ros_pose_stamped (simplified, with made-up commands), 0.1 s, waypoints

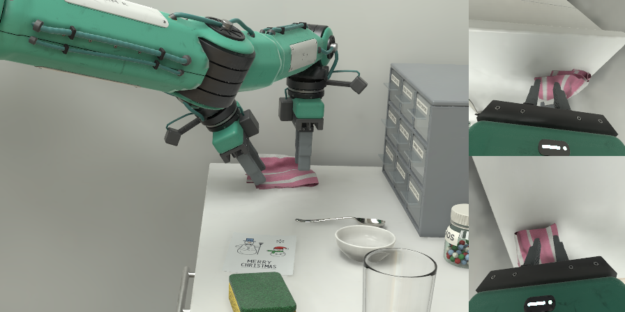R 810 -188 44, 3 3 -100, -65 -76 -4, 27. L 741 -143 27, 54 -17 -82, 67 68 30, 28. Camera -222 -1051 440, 68 68 -28, 71 -70 2
right_pose: {position: {x: 0.8099, y: -0.1875, z: 0.0443}, orientation: {x: -0.938, y: 0.345, z: -0.011, w: 0.020}}
right_gripper: {position: 0.0270}
left_pose: {position: {x: 0.7412, y: -0.1431, z: 0.0269}, orientation: {x: 0.401, y: 0.867, z: 0.035, w: 0.294}}
left_gripper: {position: 0.0278}

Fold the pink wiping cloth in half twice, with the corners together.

right_pose: {position: {x: 0.8121, y: -0.1888, z: 0.0367}, orientation: {x: -0.952, y: 0.306, z: -0.007, w: 0.013}}
left_pose: {position: {x: 0.7463, y: -0.1467, z: 0.0298}, orientation: {x: 0.350, y: 0.901, z: -0.008, w: 0.256}}
